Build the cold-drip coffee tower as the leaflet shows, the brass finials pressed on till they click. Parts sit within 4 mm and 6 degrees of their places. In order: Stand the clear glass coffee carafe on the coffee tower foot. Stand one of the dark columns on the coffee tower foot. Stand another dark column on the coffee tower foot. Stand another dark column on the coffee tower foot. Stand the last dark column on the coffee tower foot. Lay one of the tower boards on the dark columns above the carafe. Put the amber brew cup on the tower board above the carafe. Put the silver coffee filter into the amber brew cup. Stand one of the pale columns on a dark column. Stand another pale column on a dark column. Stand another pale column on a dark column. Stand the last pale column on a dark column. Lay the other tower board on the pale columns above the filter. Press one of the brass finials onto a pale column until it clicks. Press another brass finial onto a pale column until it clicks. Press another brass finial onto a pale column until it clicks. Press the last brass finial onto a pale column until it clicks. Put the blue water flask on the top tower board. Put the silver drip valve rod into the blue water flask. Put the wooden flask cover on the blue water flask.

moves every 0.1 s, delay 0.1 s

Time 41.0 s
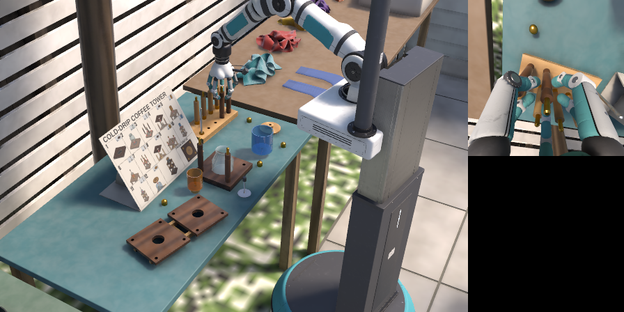C536 R488824805500600500407500464042t500471646i528491647m517524646r483523646l472491646e547699749

Rt500504500i495501500m497496500r502496500l504502500
Rt500508500i492503500m495493500r504494500l508503500
R501499500t500510500i490503500m494492500r506492500l510503500
Rt500511500i489504500m493491500r507491500l511503500
Rt500505500i498501499m498497499r503496500l504501499
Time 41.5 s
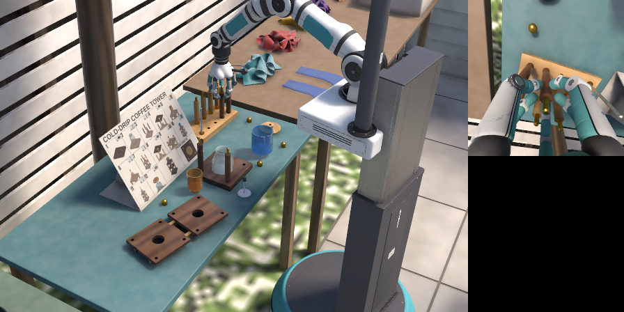C536 R487824805500600500407500464028t500479646i521493647m513518647r487518646l479493647e547699749

Rt500506497i490503494m494491495r506492495l510503495
Rt500513492i480507487m488483487r512484487l519506487
Rt500519487i472509480m483476480r516478480l527509480
Ri474509481m483478481r516479482l525509482
Ri474509482
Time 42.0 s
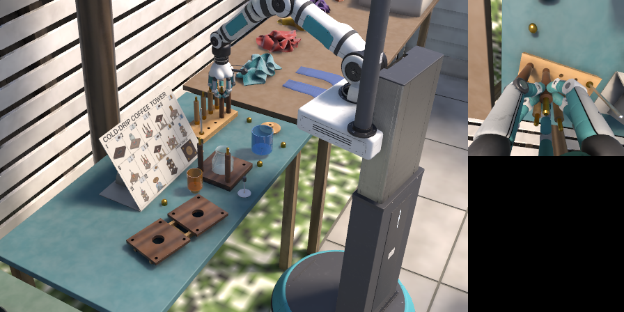C536 R487824805500600500407500464016t500485645i515495645m510513646r490513645l485495645e547699749

Rt500517489
hold
hold
R501492500
R501483500
R502475499
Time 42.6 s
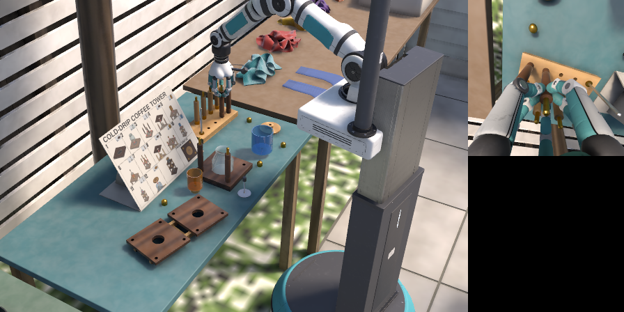C536 R487822805500600500407500464016t500485645i515495645m509513646r490513645l485495645e547698749

R503471495
R506472483
R509476470
R512481460
R514486455
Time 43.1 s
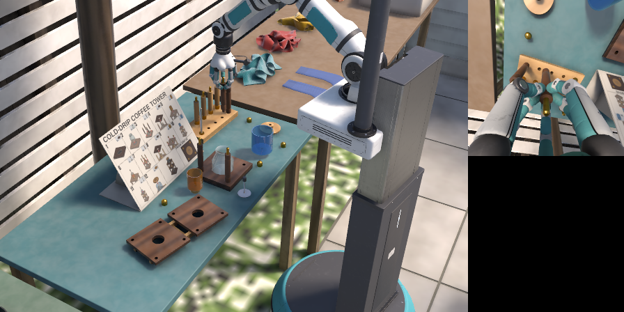C536 R490808795500600501407500464016t500485645i515495645m509513646r490513645l485495645e550685743

R514491453
R515494453
R515495453
R515496452
R515498452
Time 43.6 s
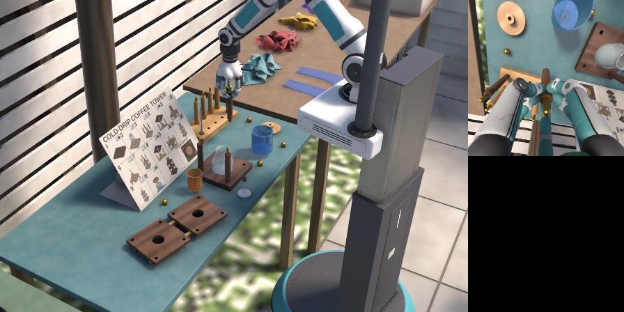C536 R497805769500600501407500464016t500485645i515495645m509513646r490513645l485495645e555669730

R515500452
R515502452
R515503453
R515505453
R515508454
